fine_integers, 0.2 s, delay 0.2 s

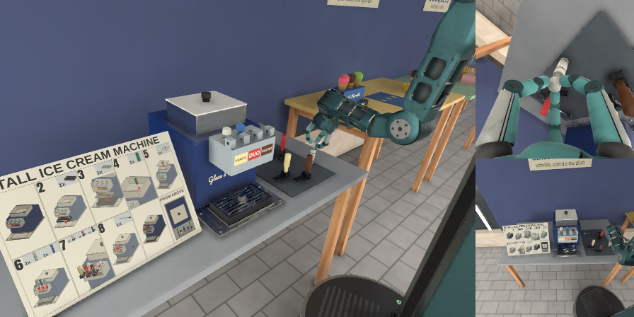R 395 -258 829, 26 -24 -93, 23 96 -18, 19, tips 0 -18 152, 15 9 152, -15 9 152. Base. Camera 175 843 1312, 40 -78 -47, -87 -48 5
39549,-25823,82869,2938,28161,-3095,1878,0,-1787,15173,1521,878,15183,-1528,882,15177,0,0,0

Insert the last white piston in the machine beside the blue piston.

39567,-25840,83947,2939,28158,-3097,255,0,691,13762,-1333,-795,12929,1545,-945,12890,5,0,-1
